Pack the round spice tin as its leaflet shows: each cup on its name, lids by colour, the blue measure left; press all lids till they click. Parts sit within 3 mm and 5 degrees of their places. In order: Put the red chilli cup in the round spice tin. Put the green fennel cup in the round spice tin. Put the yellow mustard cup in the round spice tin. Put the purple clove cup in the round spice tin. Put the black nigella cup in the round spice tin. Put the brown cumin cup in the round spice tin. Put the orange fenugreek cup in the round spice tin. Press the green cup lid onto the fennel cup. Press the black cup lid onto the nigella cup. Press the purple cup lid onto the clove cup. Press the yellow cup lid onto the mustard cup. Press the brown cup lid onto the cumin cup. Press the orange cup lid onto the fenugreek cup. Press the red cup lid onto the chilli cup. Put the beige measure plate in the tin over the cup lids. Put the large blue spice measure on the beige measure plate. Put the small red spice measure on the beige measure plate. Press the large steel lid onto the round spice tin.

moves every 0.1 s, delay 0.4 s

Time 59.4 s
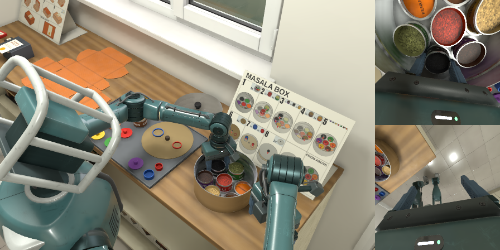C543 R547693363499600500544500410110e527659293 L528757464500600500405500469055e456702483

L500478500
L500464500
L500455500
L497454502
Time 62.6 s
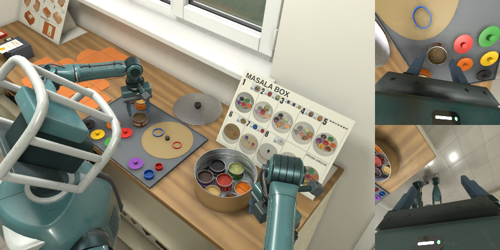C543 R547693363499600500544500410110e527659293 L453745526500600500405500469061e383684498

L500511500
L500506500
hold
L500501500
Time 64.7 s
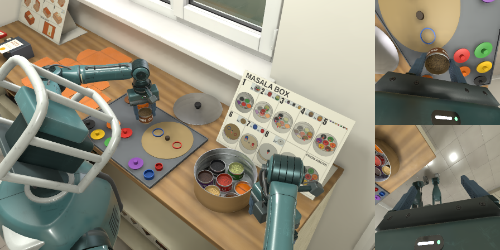C543 R547693363499600500544500410110e527659293 L460742518500600500405500469055e389686500

L535493461
L534493461
L534493462
L534493462
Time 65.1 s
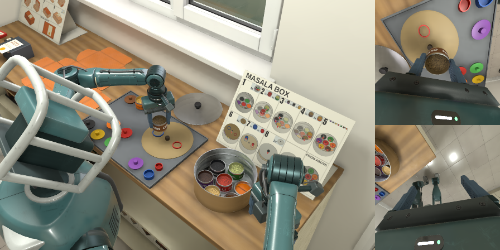C543 R547693363499600500544500410110e527659293 L477737499500600500405500469055e403689502

L534492462e545499489
L535492461e545498486
L535493461e544498483
L534494462
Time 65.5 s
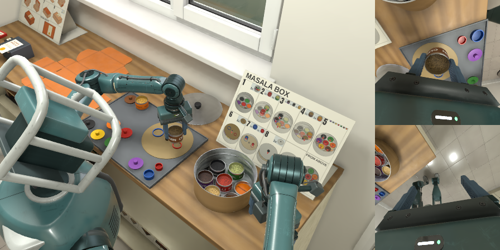C543 R547693363499600500544500410110e527659293 L491734484500600500405500469055e422692501

L534493462
L534494462
L535496461
L535499461
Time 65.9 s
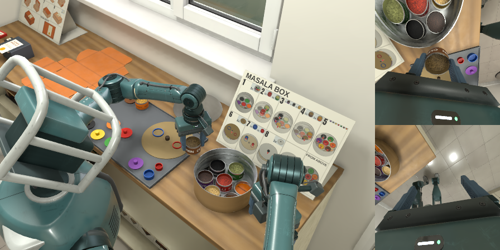C543 R547693363499600500544500410110e527659293 L506731467500600500405499469055e442691495

L533502463
L530505466
L524508473
L517509482
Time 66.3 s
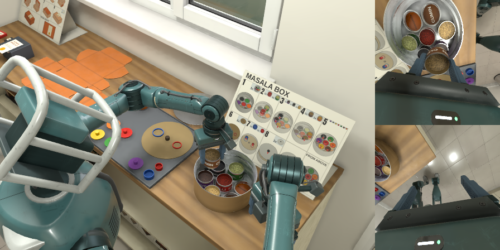C543 R547693363499600500544500410110e527659293 L523728448499600500405499469055e460690483

L508506492
L502502498
hold
hold
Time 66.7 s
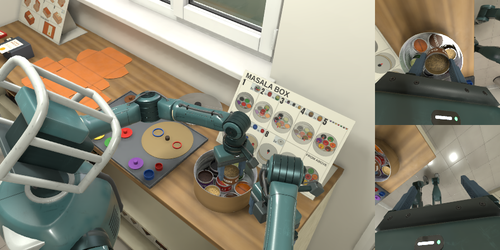C543 R547693362499600500544500410110e527659293 L537730433499600500405499469055e473690469

L500512501e499503501
L501526501e498509501
L501535501
L500539500
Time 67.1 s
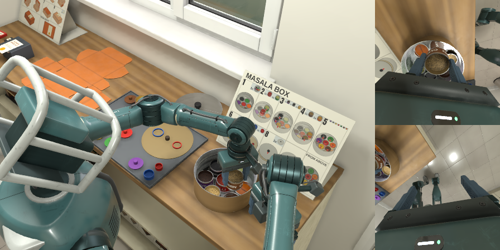C543 R547693363499600500544500410110e527659293 L539732431500600500405500469055e474690466

L499534499
L500526499
L500518500
L500514500
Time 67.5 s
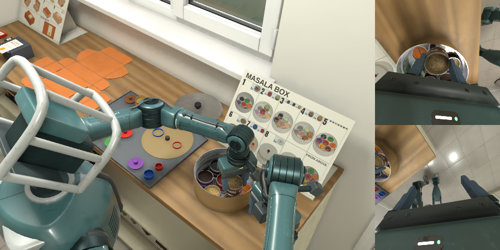C543 R547693363499600500544500410110e527659293 L539742432500600500405500469055e473694466

L500509500
L500505500
hold
L500501500
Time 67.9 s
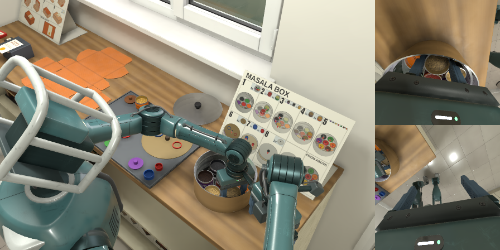C543 R547693363499600500544500410110e527659293 L539754431500600500405500469055e473700466

hold
hold
L500500500500500500510
L500500500500500500506
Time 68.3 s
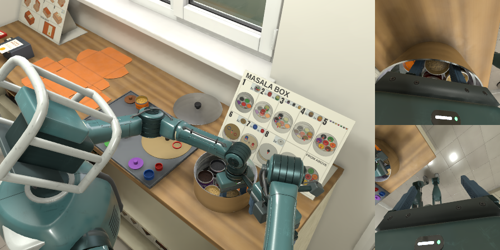C543 R547693363499600500544500410110e527659293 L539757431500600500405500469055e472702465

hold
hold
L500492500
L500479501
L497467505500498500500
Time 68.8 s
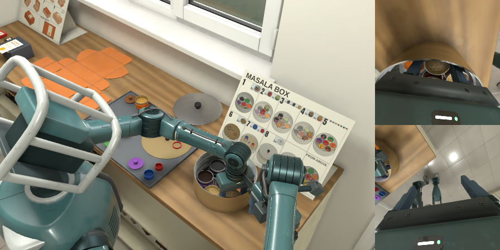C543 R547693363499600500544500410110e527659293 L539757431500600500405500469061e472702465

L492460510500495500500
L486462520500492500500e489482521
L478471531500491500500e479486530
L473481539500490500500
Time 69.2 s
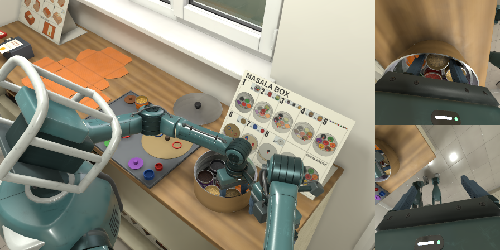C543 R547693363499600500544500410110e527659293 L539751432500600500405500469061e473700466

L470490543500490501500
L470496544500490501500
L469500544500489501500
L469502544500489500500
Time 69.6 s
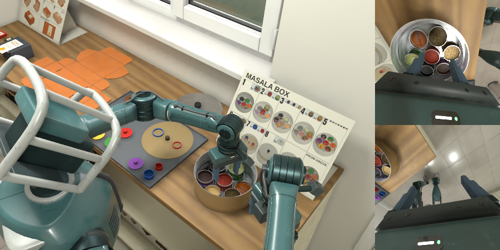C543 R547693363499600500544500410110e527659293 L531736442501600500409501458061e467693475

L469503544500490500500
L470503544500490500500e460497520
L470502545500490501500
L469502544500490501500
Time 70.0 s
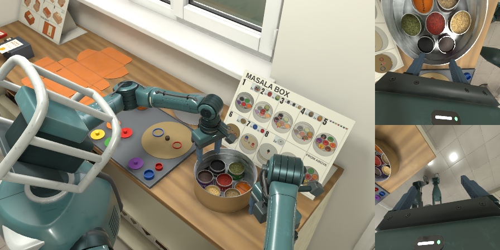C543 R547693363499600500544500410110e527659293 L517734462500600500418500443061e452693489

L469503544500490500500
L470503544500489500500
L470502544500489500500
L469502544500490501500
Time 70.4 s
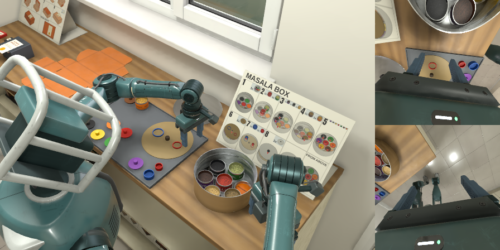C543 R547693363499600500544500410110e527659293 L504735481500600500427500431061e434693498

L469502545500490501500
L470503545500490500500
L470503544500490500500
L469502544501489500500
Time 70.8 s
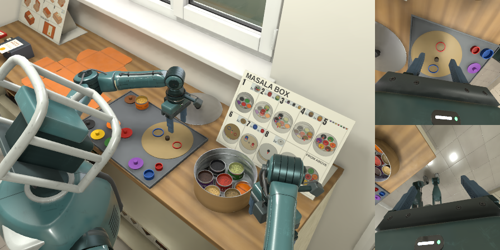C543 R547693363499600500544500410110e527659293 L490737500500600500440500420061e418692502

L469503544501489500500
L470504544500490500500
L470505544500490500500e488494499
L470508543501490501500
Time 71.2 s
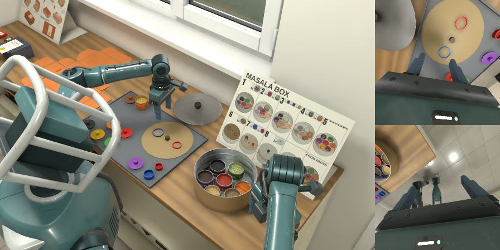C543 R547693363499600500544500410110e527659293 L476738520500600499453499412061e405690502

L471510542501490501500
L476513535500491500500
L482512526500493500500
L490509515501496500500
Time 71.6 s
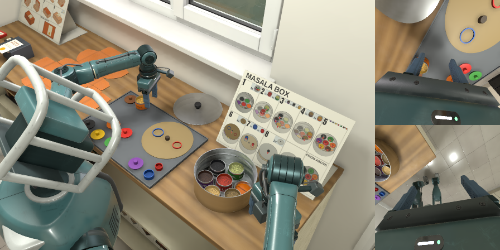C543 R547693363499600500544500410110e527659293 L462740539500600499467500405061e398688502

L496504506
hold
hold
hold
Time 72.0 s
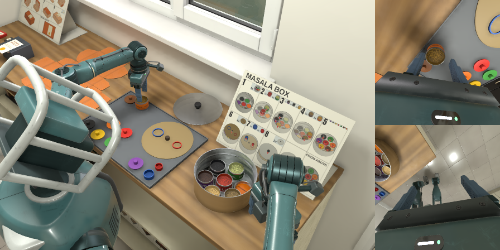C543 R547693363499600500544500410110e527659293 L453745553500600499479499402061e398689502

L500512499500500500505
L500523499
L500523499
L500517500
L500511500
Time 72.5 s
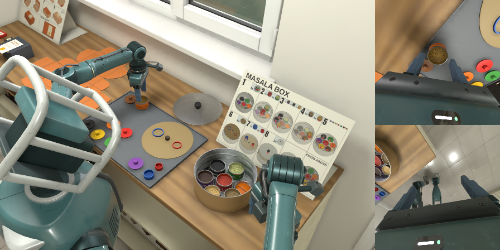C543 R547693363499600500544500410110e527659293 L452745554500600500480500402061e398689502

L500506499
L500502500
hold
hold
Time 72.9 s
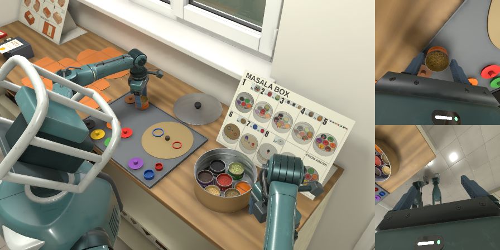C543 R547693363499600500544500410110e527659293 L452753553500600500480500402066e399691501

hold
L500500500500500500484
hold
hold
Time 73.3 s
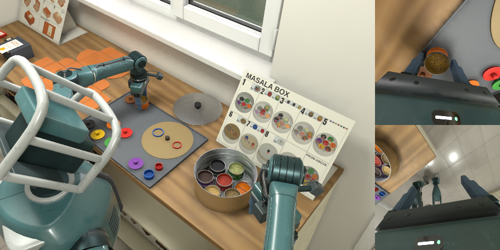C543 R547693363499600500544500410110e527659293 L452756553500600500480500402066e399692501

hold
hold
L500500500500500500494
L502493498
L504479496
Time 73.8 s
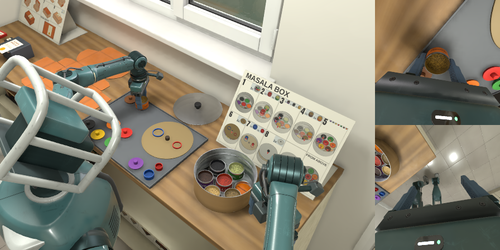C543 R547693363499600500544500410110e527659293 L452756553500600500480500402055e399692501

L510470488
L520468477
L528473469
L532481464
L535488461e514498502
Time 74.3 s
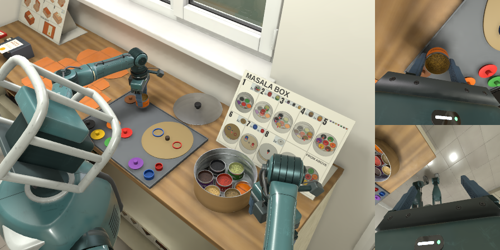C543 R547693363499600500544500410110e527659293 L453750552500600500480500402055e398691501

L536491459
L536493459
L536494459
L536493459
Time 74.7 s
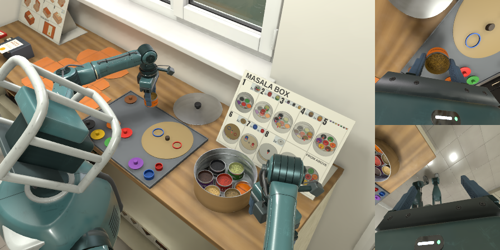C543 R547693363499600500544500410110e527659293 L466740538500600501480501402055e400689502

L536493459
L536493460
L536494460e533501495
L536494460e535500493
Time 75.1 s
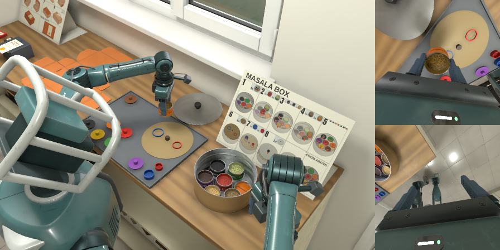C543 R547693363499600500544500410110e527659293 L482737520500600500480500402055e409690502

L535493459e537501491
L535494459e537499489
L536493460
L536493460
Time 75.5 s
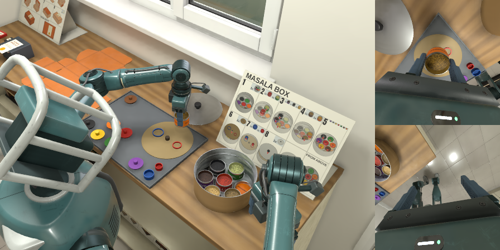C543 R547693363499600500544500410110e527658293 L498734502500600500480500402055e423691501

L535494460
L536494460
L536493460
L536495459
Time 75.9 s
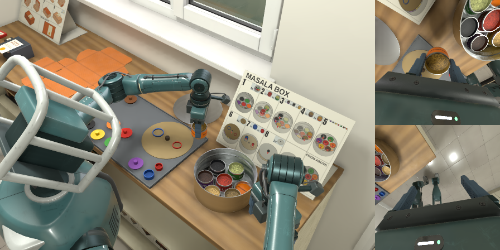C543 R547693363499600500544500410110e527659293 L512731487500600500480500402055e440691496

L536498459
L535500460
L534504462e529493463
L529507468
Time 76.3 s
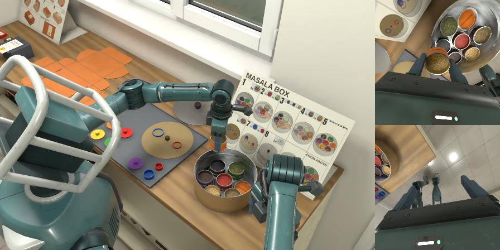C543 R547693363499600500544500410110e527659293 L530728467499600500480500402055e457690485

L522509476
L513508486
L505504494
hold
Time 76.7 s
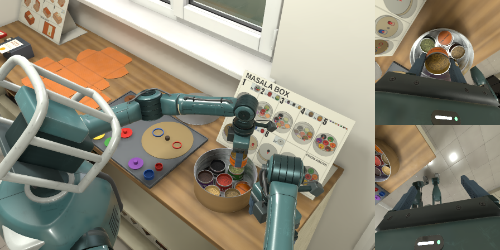C543 R547693363499600500544500410110e527659293 L545729450499600500480500402055e473687469

hold
hold
hold
L500512500
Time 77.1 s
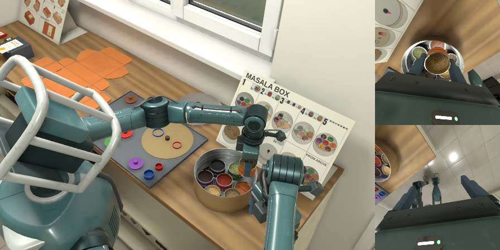C543 R547693363499600500544500410110e527659293 L550732444500600500480500402055e478687460

L500526500
L500536500
L500540500
L500535500
L500526500
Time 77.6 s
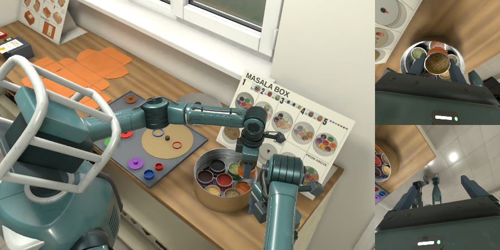C543 R547693363499600500544500410110e527659293 L550734444500600500480500402055e478688460

L500518500
L500514500
L500509500
L500506499
